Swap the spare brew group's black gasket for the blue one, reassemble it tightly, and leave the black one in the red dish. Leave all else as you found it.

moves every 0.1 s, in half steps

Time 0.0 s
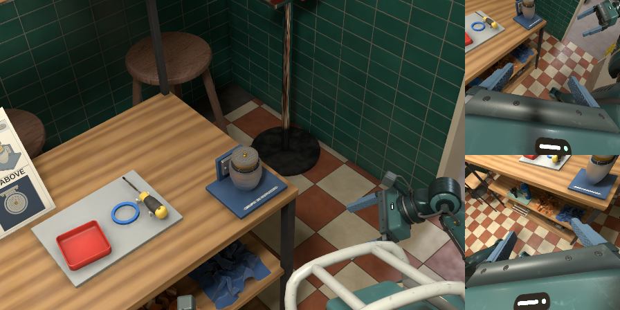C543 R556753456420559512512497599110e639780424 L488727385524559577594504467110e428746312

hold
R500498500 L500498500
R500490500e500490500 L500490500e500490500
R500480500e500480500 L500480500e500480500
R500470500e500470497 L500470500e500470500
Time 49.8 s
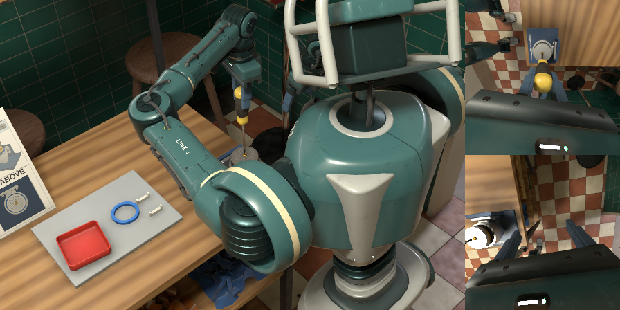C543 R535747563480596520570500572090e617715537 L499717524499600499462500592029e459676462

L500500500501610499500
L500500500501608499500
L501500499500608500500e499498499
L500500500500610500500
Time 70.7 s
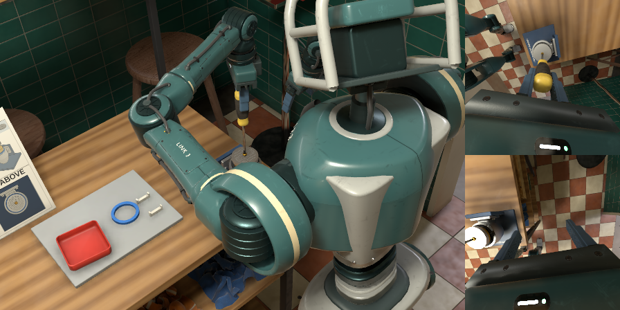C543 R535748563480596520570500572090e617716538 L499719524498600500468500595029e459678462

Re500502500 L499504501499390501500
L499504501500388500500
L500504500500390500500e500504500
L500504500499390501500
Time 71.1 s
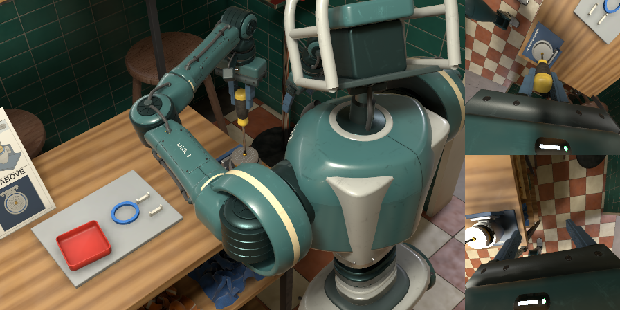C543 R535748563480596520570500572090e616717538 L499718524499600499408500540029e459678463

L500504500500392500500
L500504500500390500500e497502500
L499504501500390500500
L499504501500390500500
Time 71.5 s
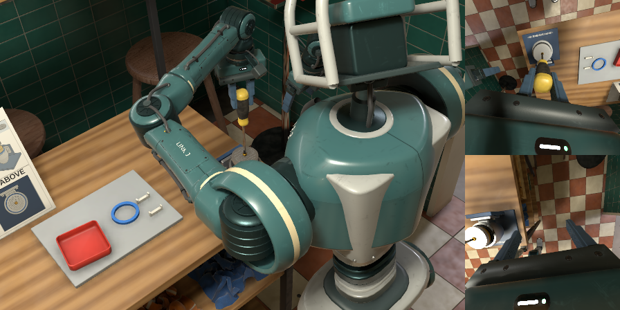C543 R535747562480596520570500572090e617715537 L498718524501600499408500460029e459678463

L500504500500390500500e496504499
L500504500500390500500
L500504500500390500500
L499504501500392500500e497504500
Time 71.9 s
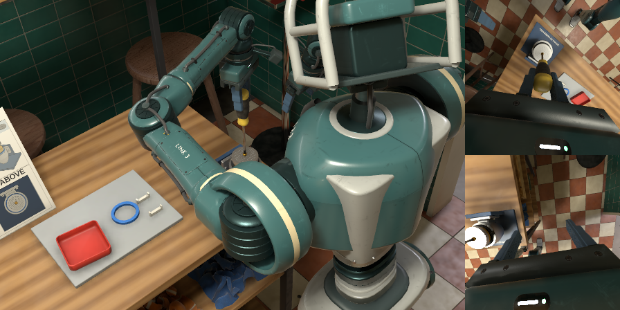C543 R535748563480596520570500572090e617716538 L498718524501600500468500405029e459679462

L499504501500400500500
L500502500500414500500
L500496500500450500500
L500488500500492500500
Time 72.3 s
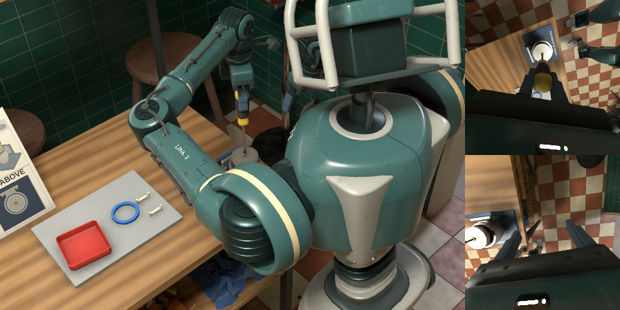C543 R535748563480596520570500572090e617716538 L498718524502600500516500401029e458680462

L500486500500536500500
L500492500500568500500
L500498500501590499500e500490500
L501500501501604499500
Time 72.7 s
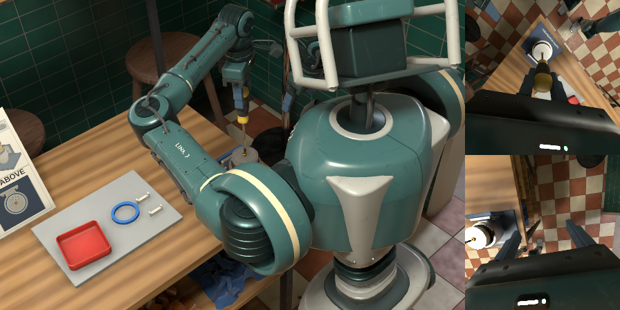C543 R535748563480596520570500572090e617716538 L498717524502600500463500407029e458678462

L500498500500608500500
L500500500500610500500
L500500500500610500500
L500500500500610500500e503492503
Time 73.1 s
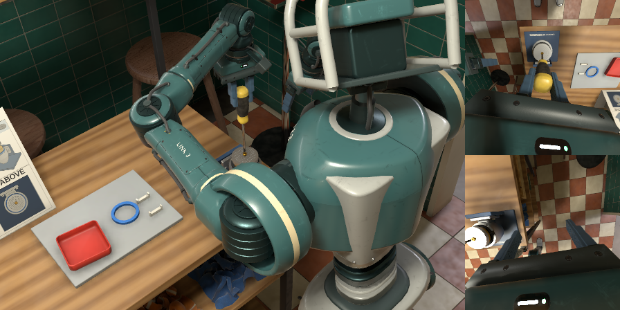C543 R535747563480596520570500572090e617716538 L498717524500600498407500464029e459678463

Re500500500 L501500501500610500500
L500500500500610500500
L500500500500610500500e498496496
Re500498500 L500496500501610499500
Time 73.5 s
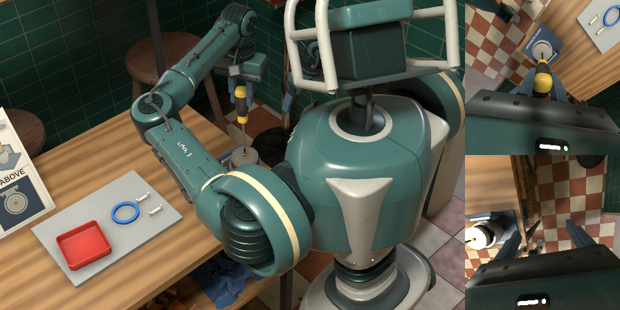C543 R535748563480596520570500572090e616717538 L499717525499600499410500544029e460677463

L500498500501610499500
L500500500500610500500
L501504499500608500500
L500500500500610500500
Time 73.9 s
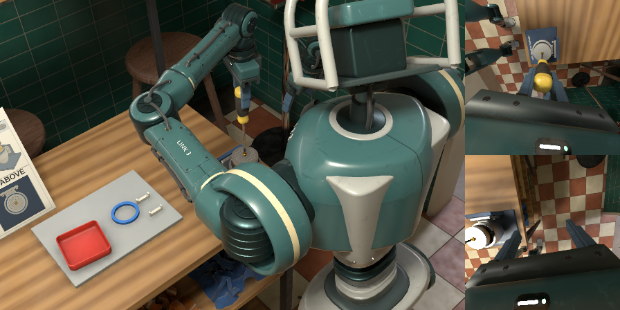C543 R535748563480596520570500572090e617716538 L499717525498600500471500596029e459676463

L499498499500610500500
L500498500500610500500
L500500500501608499500
L500500500501610499500e494496494
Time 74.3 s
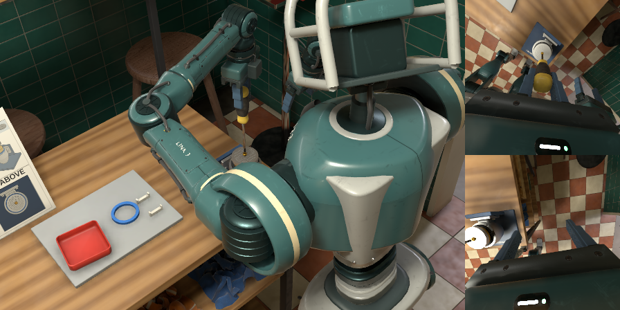C543 R535748563480596520570500572090e617716538 L499717524499600501551500586029e459677462

Re500500500 L500498500501610499500
L500498500500608500500
L500500500500596500500
L500504500500576500500
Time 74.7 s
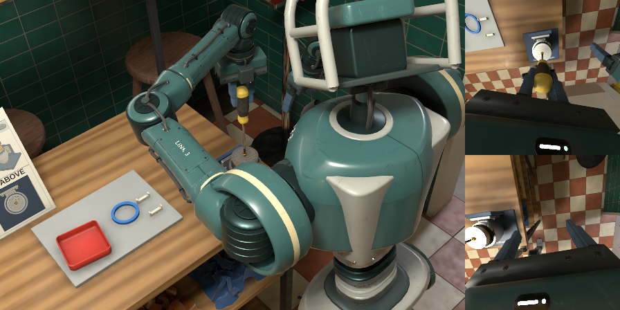C543 R535748563480596520570500572090e617716538 L499717524500600501596500528029e458676462

L500498500501548499500
L499498499500524500500
L499500499500510500500
L500500500
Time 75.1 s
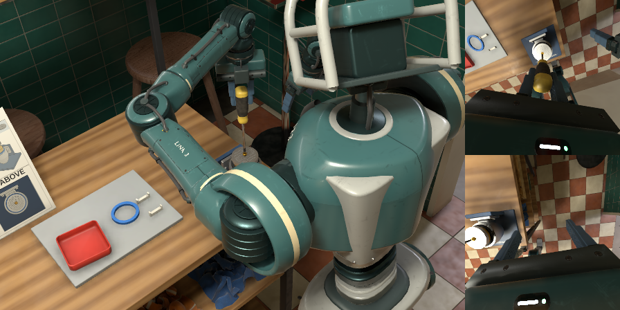C543 R535748563480596520570500572090e617716538 L498717524500600502599500511029e458676462

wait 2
L500502500
L500506500
L500510500
L500510500500494500500
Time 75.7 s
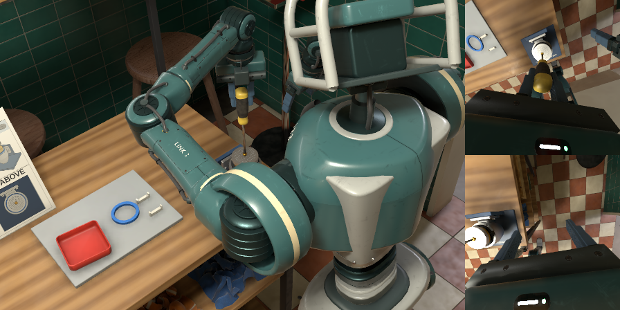C543 R535748563480596520570500572090e617716538 L498718524500600502599500511029e458677461

L500506500500464500500
L500504500500430500500
L500504500500406500500
L501504501499394501500
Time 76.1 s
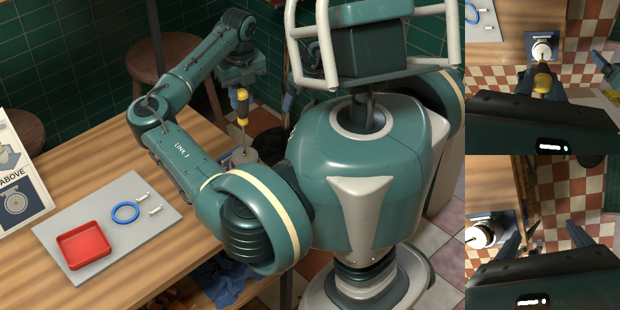C543 R535747563480596520570500572090e617716538 L498718524499600502584500554029e458678462

L501504501499390501500e504498501
Re500500500 L500504500500390500500
L500504500500390500500
L500504500500390500500
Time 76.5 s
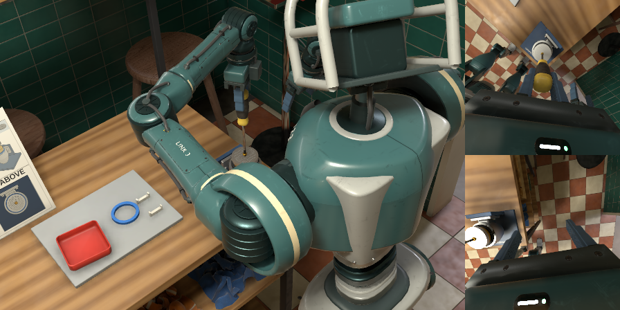C543 R535747563480596520570500572090e617716538 L498718524498600501518500598029e458677462

L500504500499390501500
L500504503499390501500
L499504501499390501500
L500504500500390500500
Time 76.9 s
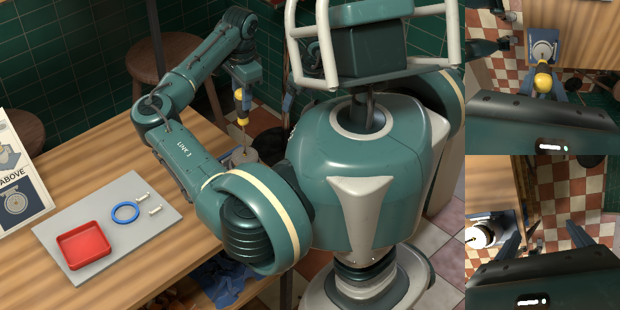C543 R535748563480596520570500572090e617716538 L499718524498600499440500580029e460678463

L500504500500390500500e500500500
L499504501500390500500
L499504501500390500500
L500504500500390500500
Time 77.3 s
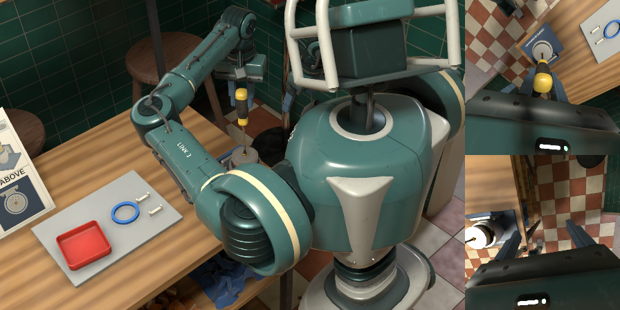C543 R535748563480596520570500572090e617716538 L499718524500600498400500510029e459679463

L500504500500390500500
L500504500500390500500e496504499
L499504501500390500500
L500504500500390500500
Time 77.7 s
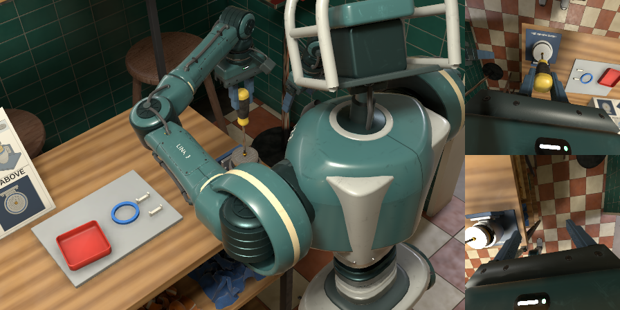C543 R535747563480596520570500572090e617716538 L498718524501600499425500434029e459680463

L500504500500390500500
L500504500500392500500e496500499
L499504501500400500500
L499502501500414500500
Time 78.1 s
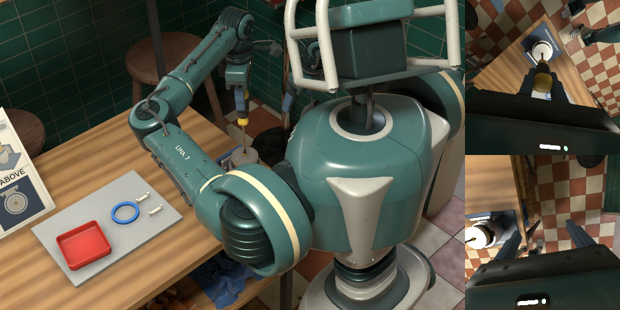C543 R535748563480596520570500572090e616717538 L498718524502600500495500400029e458680462

L500496500500450500500
L500488500500494500500
L500486500500536500500
L500494500500568500500
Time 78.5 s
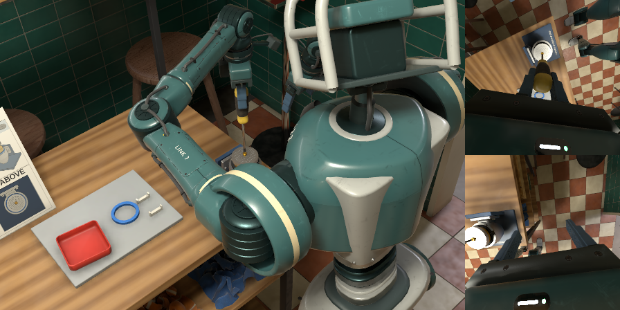C543 R535747563480596520570500572090e616717538 L498717524502600500505500400029e459680462

L500498500500592500500
L501500501500604500500
L501498501500608500500e501490499
L500500500500610500500
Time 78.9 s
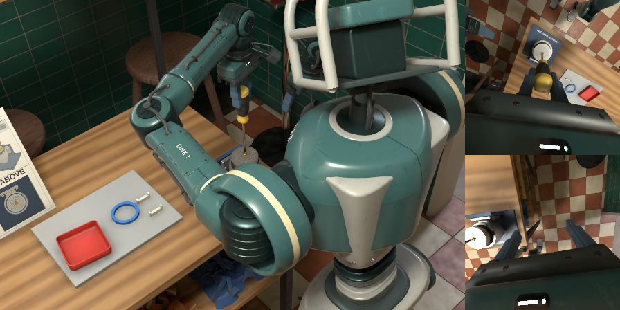C543 R535748563480596520570500572090e616717538 L499717525501600499436500423029e459679463

L500500500501608499500
L500500500501610499500
L500498500500610500500
L500500500500610500500e503488503
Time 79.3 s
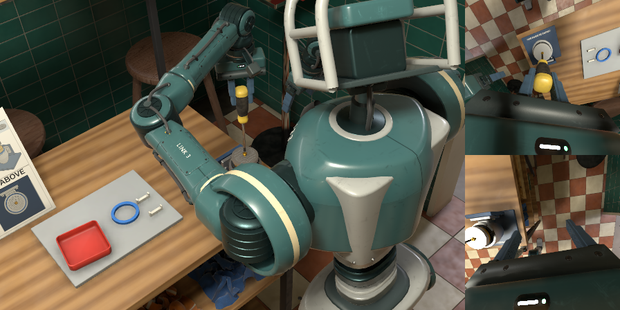C543 R535748563480596520570500572090e616717538 L498716524500600498400500494029e460679463

L500500500500610500500
L499500499500608500500
L500500500500610500500
L500498500500610500500
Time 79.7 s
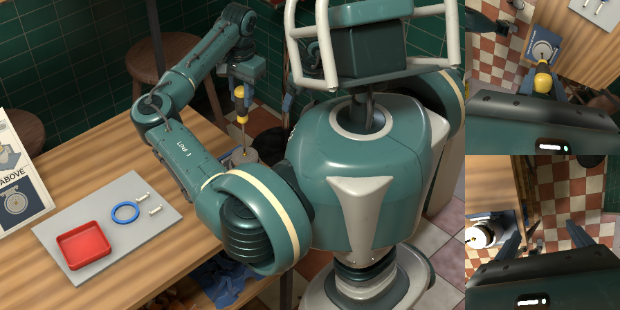C543 R535748563480596520570500572090e617716538 L498717525499600499428500570029e460678463

L501500499500610500500
L500500500501608499500e494494494
Re500500500 L500500500501608499500
L500498500500610500500
